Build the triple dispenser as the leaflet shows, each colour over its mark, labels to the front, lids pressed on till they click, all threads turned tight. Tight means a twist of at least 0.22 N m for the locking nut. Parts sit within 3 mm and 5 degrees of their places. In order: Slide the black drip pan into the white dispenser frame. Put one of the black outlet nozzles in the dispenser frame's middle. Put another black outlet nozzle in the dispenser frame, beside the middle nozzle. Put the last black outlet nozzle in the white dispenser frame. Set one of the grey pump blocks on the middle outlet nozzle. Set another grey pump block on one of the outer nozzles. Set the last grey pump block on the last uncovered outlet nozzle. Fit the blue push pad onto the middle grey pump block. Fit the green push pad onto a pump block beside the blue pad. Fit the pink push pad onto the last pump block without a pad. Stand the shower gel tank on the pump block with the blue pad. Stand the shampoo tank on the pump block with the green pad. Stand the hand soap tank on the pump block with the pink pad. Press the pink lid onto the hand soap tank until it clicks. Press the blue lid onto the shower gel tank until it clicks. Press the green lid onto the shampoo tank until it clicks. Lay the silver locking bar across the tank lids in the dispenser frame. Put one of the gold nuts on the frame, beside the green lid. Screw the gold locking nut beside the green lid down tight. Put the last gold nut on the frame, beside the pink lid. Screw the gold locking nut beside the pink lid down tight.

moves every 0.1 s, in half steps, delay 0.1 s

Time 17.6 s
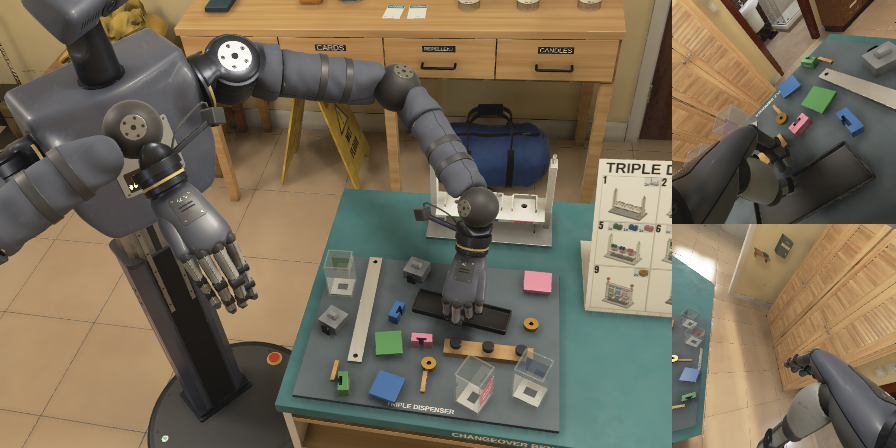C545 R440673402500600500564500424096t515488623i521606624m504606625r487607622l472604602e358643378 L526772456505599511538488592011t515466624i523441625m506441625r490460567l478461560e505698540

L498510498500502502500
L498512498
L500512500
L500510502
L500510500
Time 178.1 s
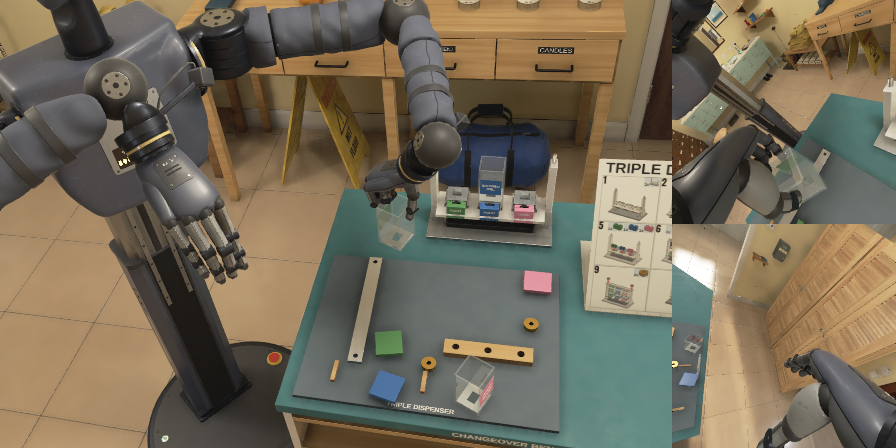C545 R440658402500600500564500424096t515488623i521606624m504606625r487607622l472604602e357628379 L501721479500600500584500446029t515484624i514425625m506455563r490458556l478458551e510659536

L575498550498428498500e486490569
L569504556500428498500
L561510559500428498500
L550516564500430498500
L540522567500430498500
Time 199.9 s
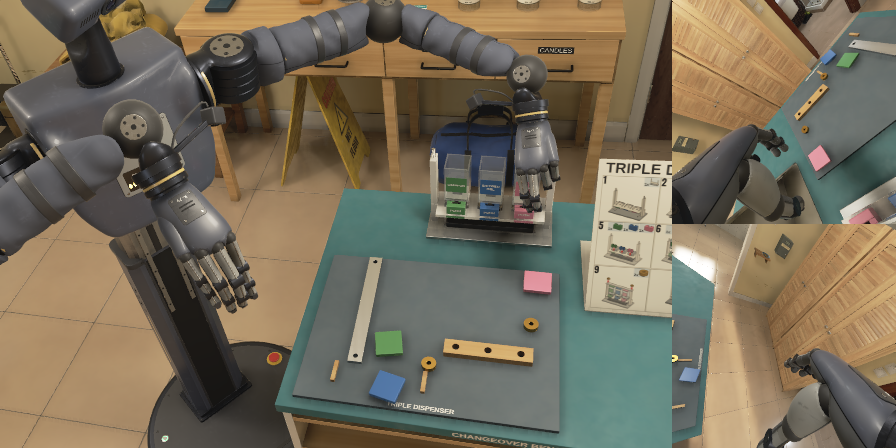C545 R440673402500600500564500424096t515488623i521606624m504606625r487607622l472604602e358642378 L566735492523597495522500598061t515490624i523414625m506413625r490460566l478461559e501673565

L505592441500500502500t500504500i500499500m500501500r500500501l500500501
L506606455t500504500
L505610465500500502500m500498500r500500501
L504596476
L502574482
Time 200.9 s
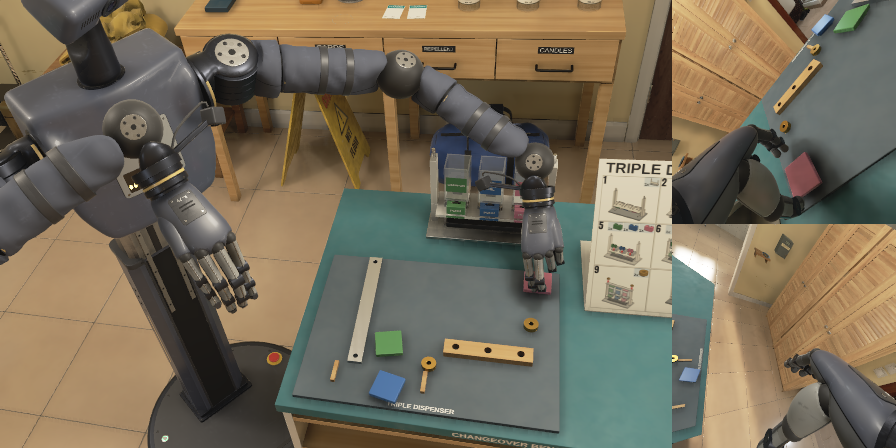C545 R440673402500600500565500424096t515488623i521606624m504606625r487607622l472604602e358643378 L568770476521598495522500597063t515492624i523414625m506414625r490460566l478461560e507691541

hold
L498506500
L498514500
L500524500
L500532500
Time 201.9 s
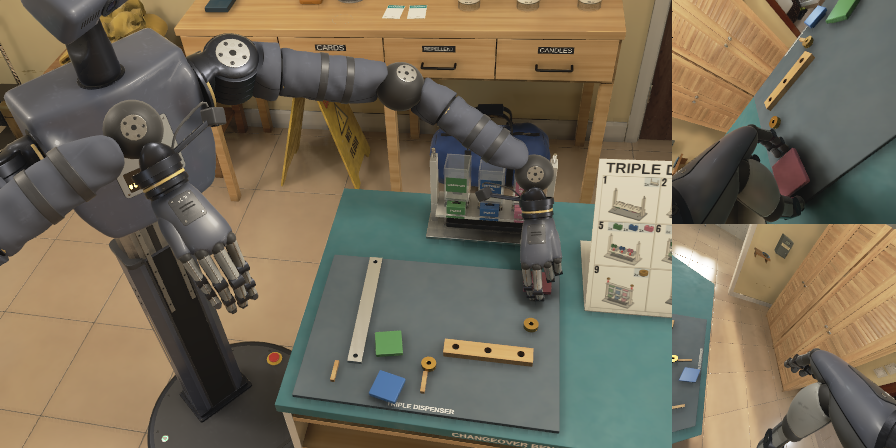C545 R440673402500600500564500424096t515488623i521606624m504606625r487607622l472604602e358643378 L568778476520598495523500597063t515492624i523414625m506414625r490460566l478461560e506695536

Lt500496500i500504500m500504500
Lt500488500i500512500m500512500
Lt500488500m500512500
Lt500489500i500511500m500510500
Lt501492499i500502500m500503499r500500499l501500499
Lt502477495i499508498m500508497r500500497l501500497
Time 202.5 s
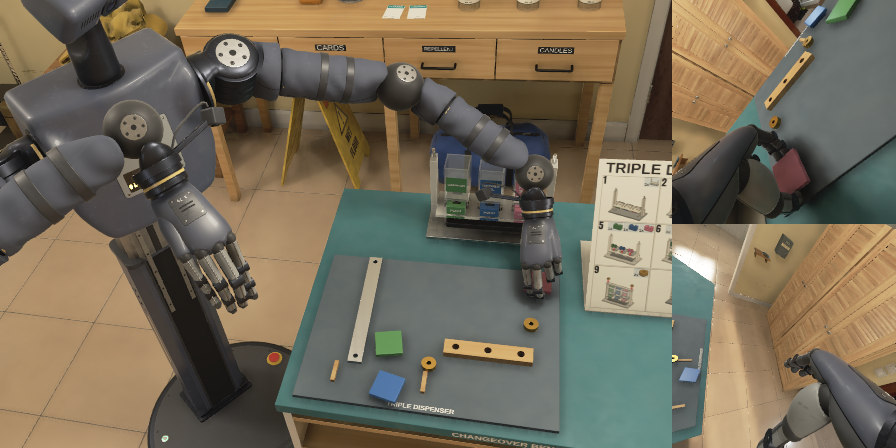C545 R440673402500600500564500424096t515488623i521606624m504606625r487607622l472604602e358643378 L568778476520598495523500597048t515486625i524423626m506423626r490460566l478461560e506695536

Lt503464490i499514497m499514495
Li499516496m499516494r500500497
Lt502465490i498520496m499520494r500500497l501500498
L500494500l501500498
L500488500t503464489r500500497l501500498
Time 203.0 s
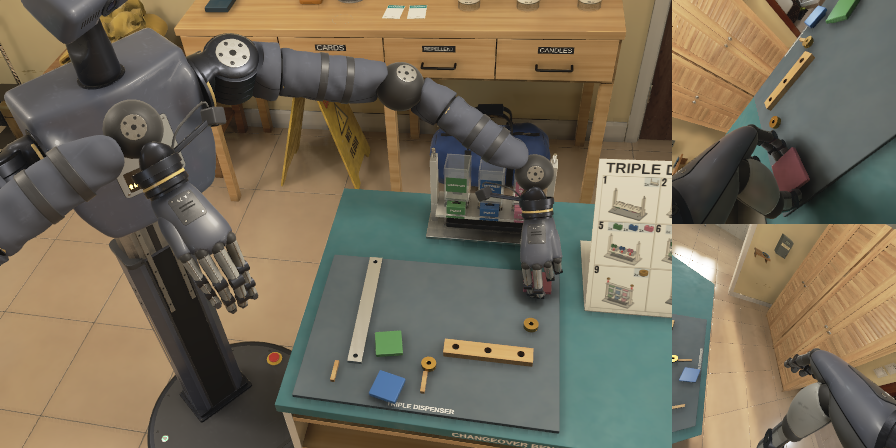C545 R440673402500600500564500424096t515488623i521606624m504606625r487607622l472604602e358643378 L568778476520598495523500597046t515483624i524422625m506422625r490460562l479461557e506695536

L500478500i499519496r500500497l500500498
L498470500
L498466500r500499497l500500498
L500468500
L500474500
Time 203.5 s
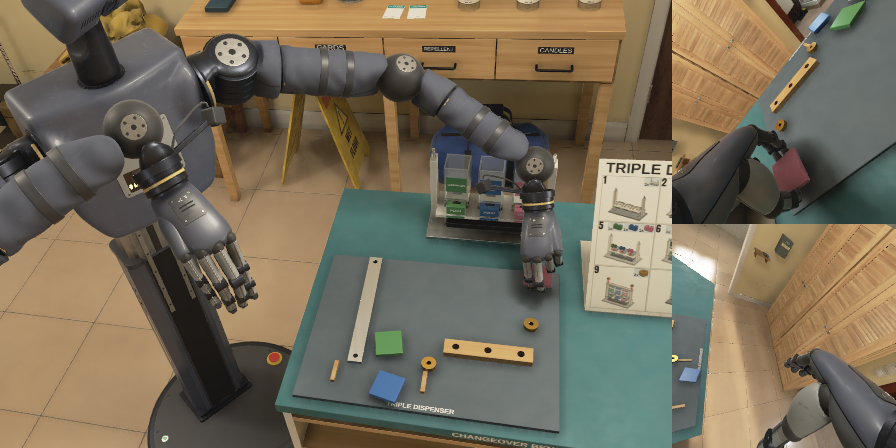C545 R440673402500600500564500424096t515488623i521606624m504606625r487607622l472604602e358643378 L568772476520598496523500597046t515484625i524423625m506423625r490460559l479461553e507691540

L498482500r499499499l500499499
L500490500
hold
Lr500499499l500499499
hold
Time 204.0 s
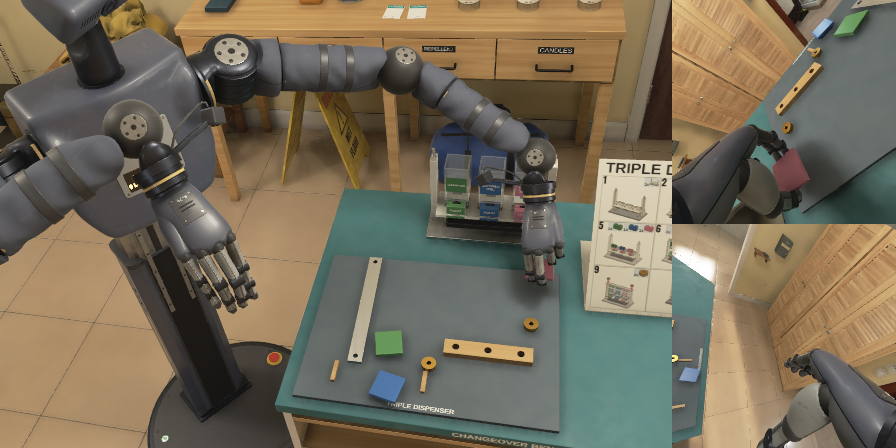C545 R440673402500600500564500424096t515488623i521606624m504606625r487607622l472604602e358643378 L568768476520598495523500597046t515484625i524423625m506423625r490458557l478459551e507689541

L498498500
L498490504
L497478512
L494460523
L493438531
L490414541e487450563
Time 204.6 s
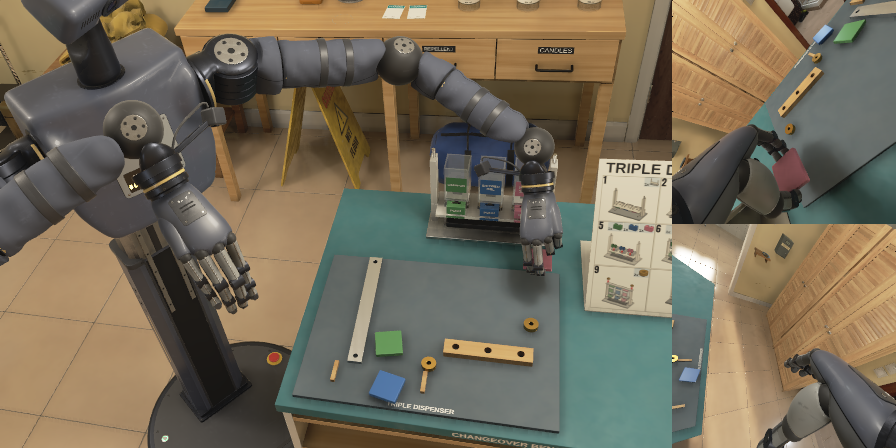C545 R440673402500600500564500424096t515488623i521606624m504606625r487607622l472604602e358643378 L567761479520598496523500597046t515484625i524423625m506423625r490458556l478459551e507686546

L486400551e486446567
L485396558
L485400562
L492418573
L497442585
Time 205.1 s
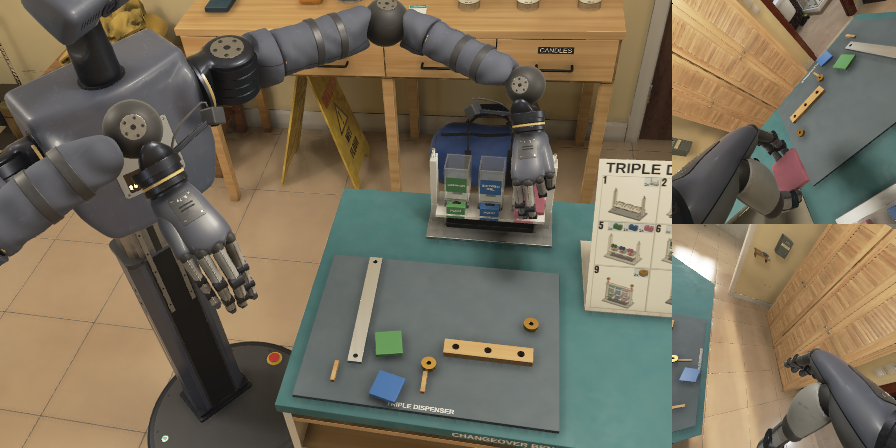C545 R440673402500600500564500424096t515488623i521606624m504606625r487607622l472604602e358643378 L564736494521598495523500597046t515484625i524423625m506423625r490458556l478459551e502674564

L506472592502498502500
L514496593
L519514583
L522522564500500502500
L516520543t502464489r500499499l500499500
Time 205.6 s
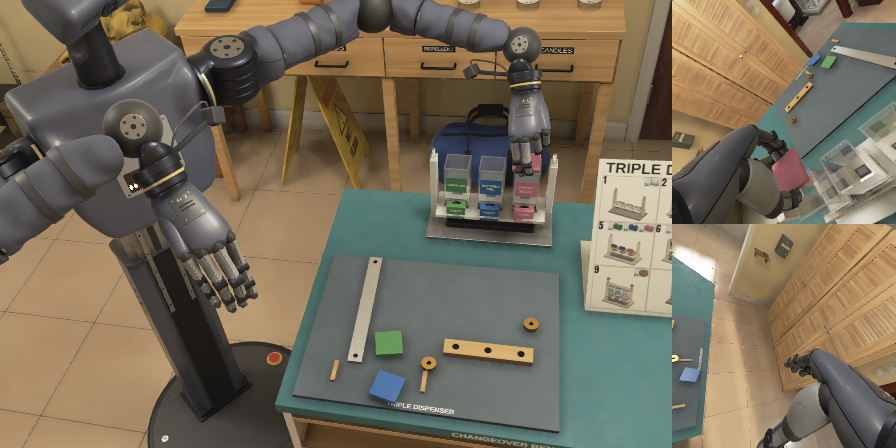C545 R440673402500600500565500424096t515488623i521606624m504606625r487607622l472604602e358643378 L567732517520598496522499598046t515484625i524423625m506423625r490458556l478459551e496672574

L510514523
hold
hold
hold
L500500500
hold
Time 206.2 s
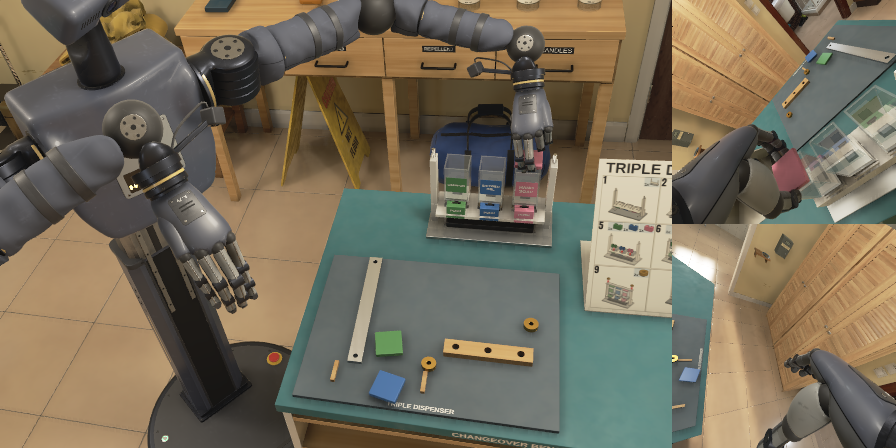C545 R440673402500600500564500424096t515488623i521606624m504606625r487607622l472604602e358643378 L569735522520598496522499598046t515484625i524423625m506423625r490457556l478458551e496673573

L500502500502498500500
L500504502
L498506502500498500500
L498508500
L498508500
L500508500
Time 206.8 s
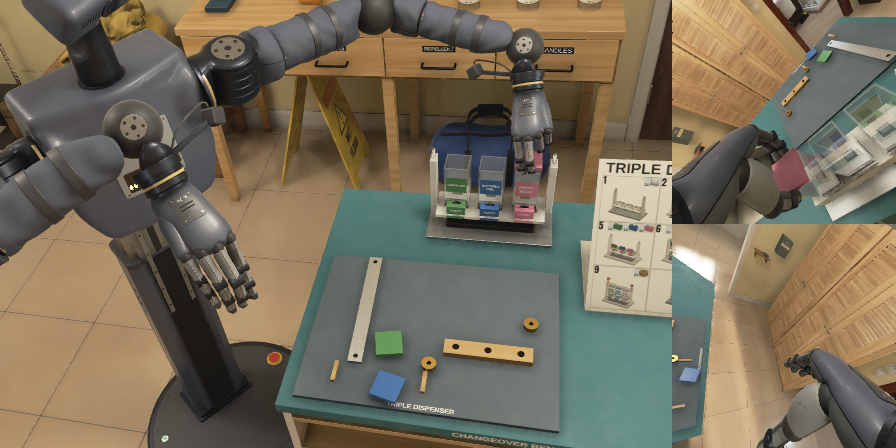C545 R440673402500600500564500424096t515488623i521606624m504606625r487607622l472604602e358643378 L569736522520598497521499598046t515484625i524423625m506423625r490457556l478458551e496673574

L500508500
L500510498
L500510500
L500514500
L500516500
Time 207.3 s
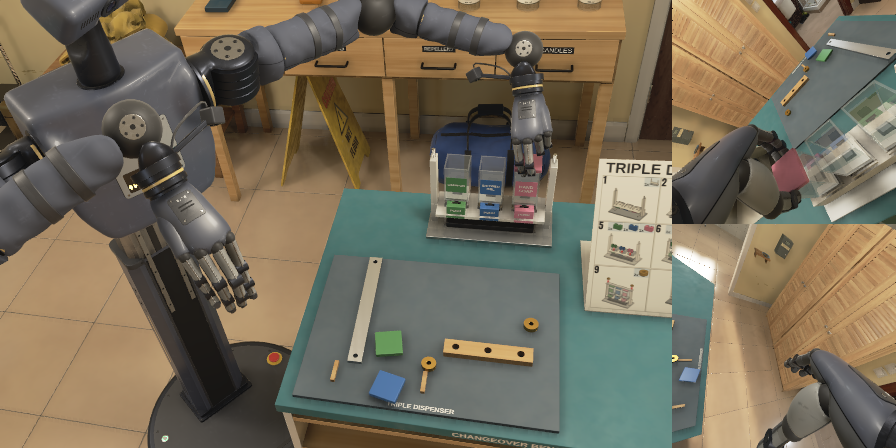C545 R440673402500600500564500424096t515488623i521606624m504606625r487607622l472604602e358643378 L569737522520598497521499598046t514484624i524423625m506423625r490457556l478458551e496673573

L500520500
L502524500
L502526502t505463489m500517496
L502526502m500518495
hold
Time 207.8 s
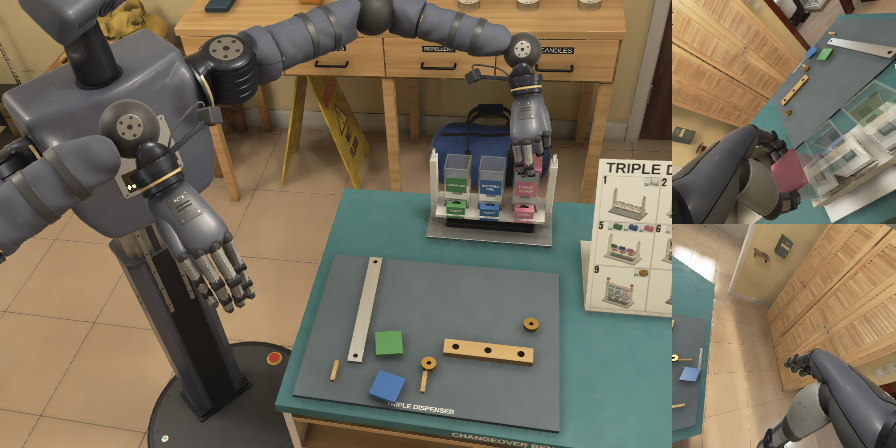C545 R439673402500600500565500424096t515488623i521606624m504606625r487607622l472604602e358643378 L568738522521598496520500598046t513484624i523424625m506424625r490457556l478458551e496673573

hold
hold
L502512502
L502502502t504471494i499513498m499514497
L502500500t501490499i500505500m500505499
L502500500t499501500i500499500m500499500
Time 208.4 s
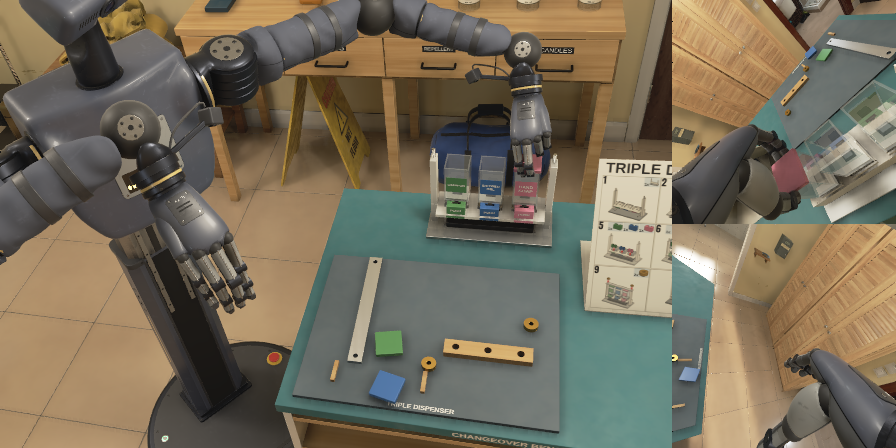C545 R440673402500600500564500424096t515488623i521606624m504606625r487607622l472604602e358643378 L569738522520598497521499598046t514484624i524424625m507423625r490457556l478458551e496673573

L500498502t499502500i500498500m500498500
Lt499503500i500497500m500497500
L500498500t500503500i500496500m500496500
L500496498t501505500i500494500m500494500r500501504l501502502
L498492498t501506500i500493500m500494500l500501503
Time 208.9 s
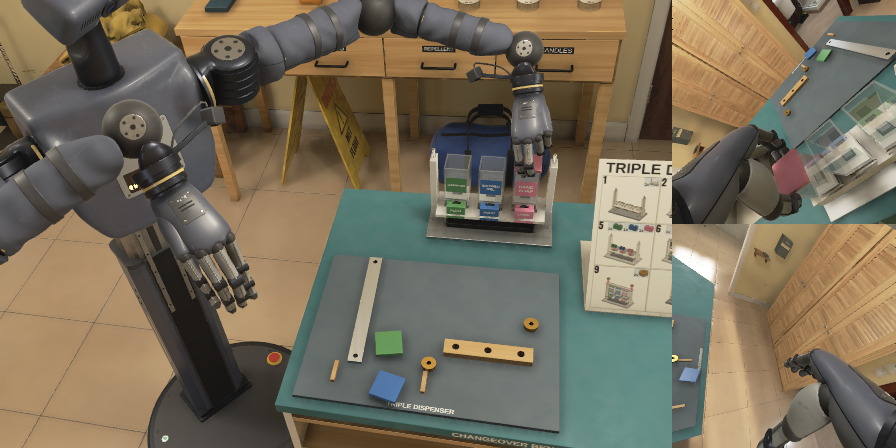C545 R440673402500600500564500424096t515488623i521606624m504606625r487607622l472604602e358643378 L569737522520598497521499598053t513488624i524420625m506420625r490457556l478458551e496673573

L495486494t501504500i500496500m500496500r500502507l501502506
L484482481500496500500t501501500r500501504l500501503
L473480466500492500500r500500502
L457478445500486502500r500500502l500500502
L446478428500482504500
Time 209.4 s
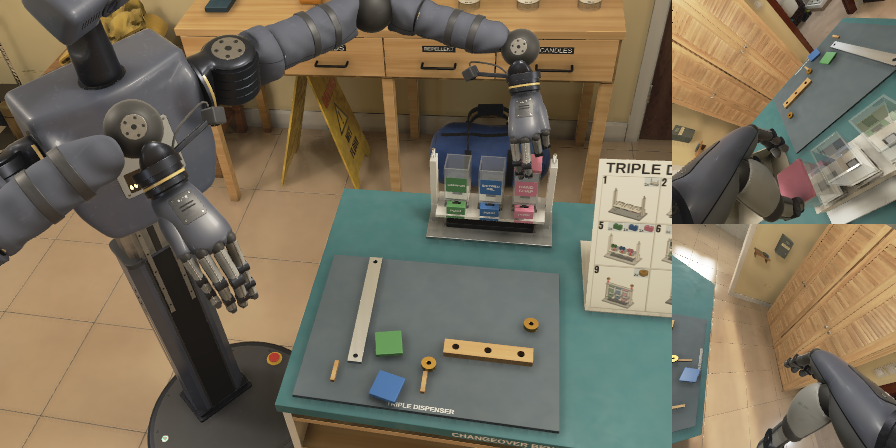C545 R440673402500600500564500424096t515488623i521606624m504606625r487607622l472604602e358643378 L566734518520598498518499598064t515493624i524414625m507414625r490459562l478460556e495672576

L434482413500480504500
L428488406500478504500r500500502l500500502
L425492402498476504500
L425494402498474504500l501500501
L425496402498472504500r500501501l501501501
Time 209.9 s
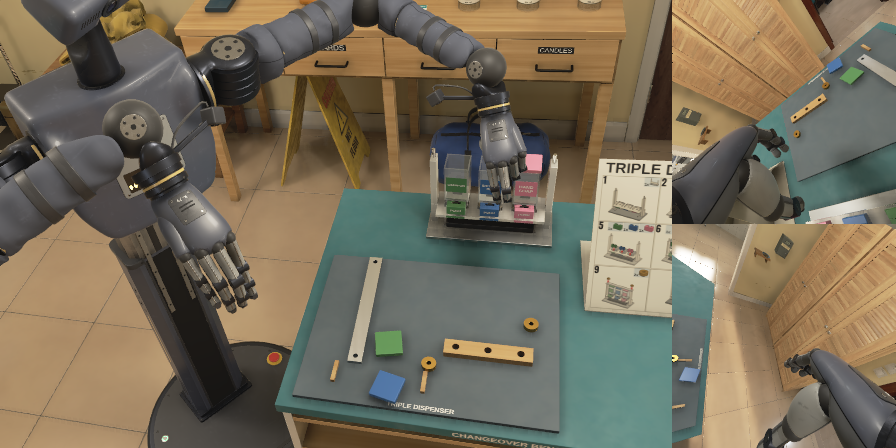C545 R440673402500600500564500424096t515488623i521606624m504606625r487607622l472604602e358643378 L548730496517599502499498600063t515493624i524414625m507414625r490459565l478460559e492671579

L423498402498472504500
L425498402498470504500e532506455
L427502402498468504500e539506444
L429512404496468504500e540510428
L432522410497466506500
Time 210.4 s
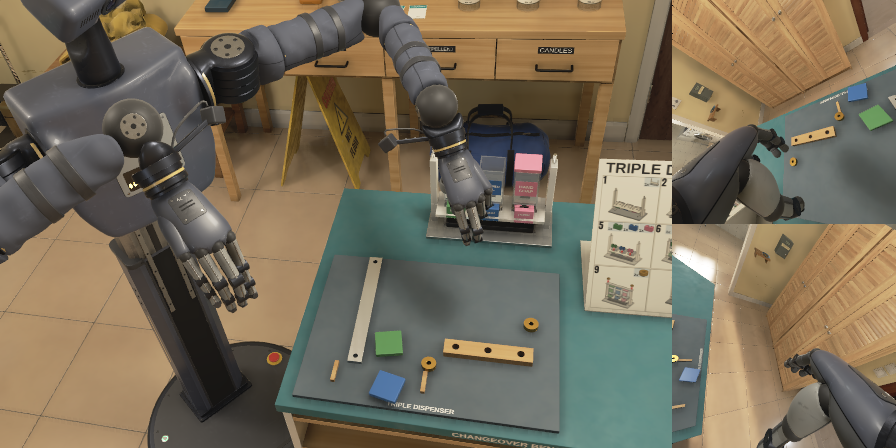C545 R440673402500600500565500424096t515488623i521606624m504606625r487607622l472604602e358642378 L528730470512599505473499596063t515493624i524414625m507414625r490460566l479461560e499673568

L434538413497462506500
L437552417496460504500
L441566421496460504500
L443574425496460504500
L445580426494458505500
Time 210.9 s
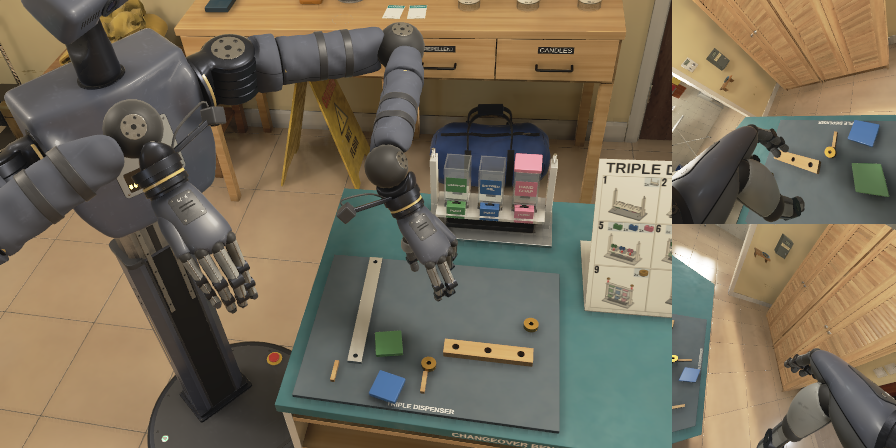C545 R440673402500600500564500424096t515488623i521606624m504606625r487607622l472604602e358643378 L510741447506600505442499581063t515493624i524414625m507414625r490460566l479461560e508681543

L445578426494458505500e492560386
L446576428494460505500e482558387
L448574432494462503500e471560394
L455566444496468500500e467556415
L464550457496474500500e468544434
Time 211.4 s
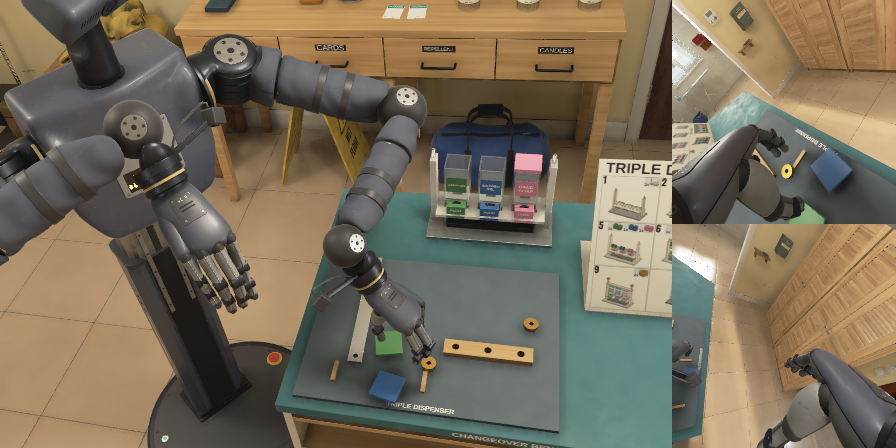C545 R440673402500600500564500424096t515488623i521606624m504606625r487607622l472604602e358643378 L495762427500600502416499555063t515493624i524414625m507414625r490460566l479461560e505697514

L478532474498484500500
L489518485498492500500
L495508494498496500500
hold
L500500500
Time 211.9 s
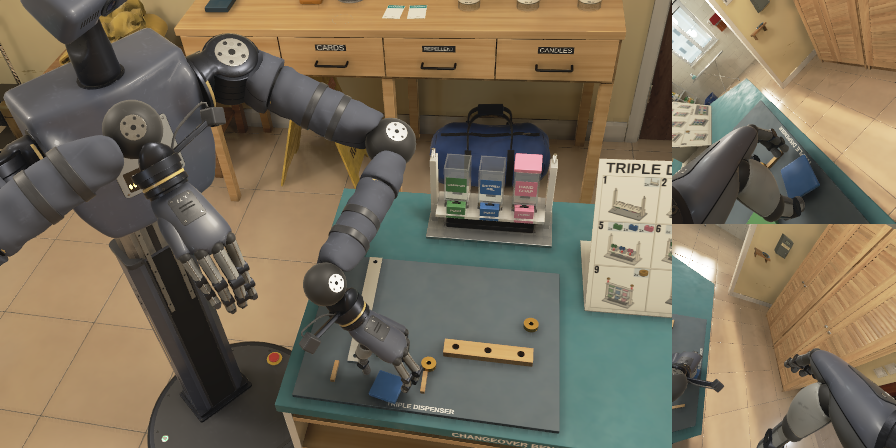C545 R440673402500600500564500424096t515488623i521606624m504606625r487607622l472604602e358642378 L490770420500600500409500542063t515493624i524414625m507414625r490460566l479461560e500704503

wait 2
L500506500
L500514500
L500526500
L500532500
L500528500
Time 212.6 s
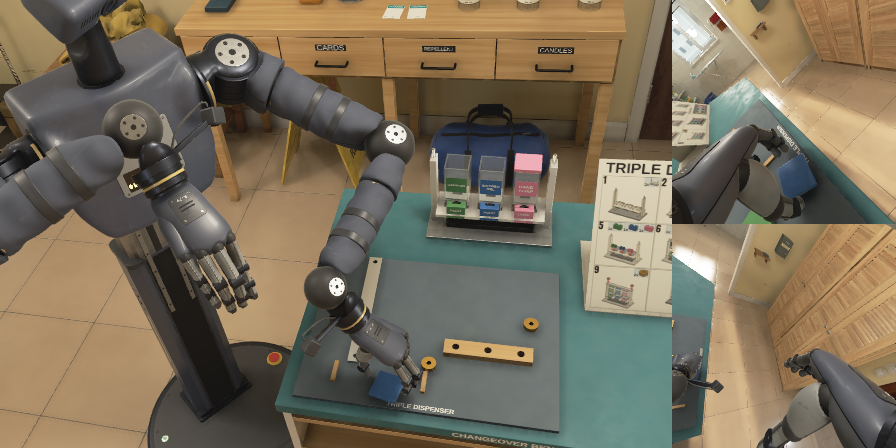C545 R440673402500600500564500424096t515488623i521606624m504606625r487607622l472604602e358642378 L490773420500600500409500542063t515493624i524414625m507414625r490460566l479461560e499705503

L500518500
hold
L498502500
L498500500t500496500i500505500m500504500
Lt500488500i500512500m500512500
